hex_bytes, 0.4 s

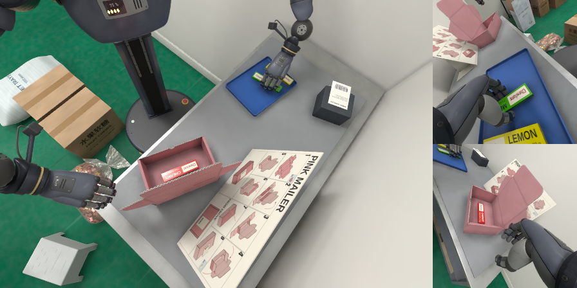R -273 600 87, 9 100 -1, 99 -9 -13, 40, tips 15 19 124, 21 74 125, 4 74 125, -13 75 122, -27 77 109. L 268 740 564, 0 100 0, 57 0 82, 37, tips 15 -19 125, 21 -72 126, 4 -70 125, -13 -70 122, -27 -71 109. Camera 1617, 6 94 34, 100 -7 0

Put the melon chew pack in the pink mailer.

800800800800800800959800800800800800800800800800800800800800800800800800800800800800D708017DE80480084F80280082C7FC80084F800800850800
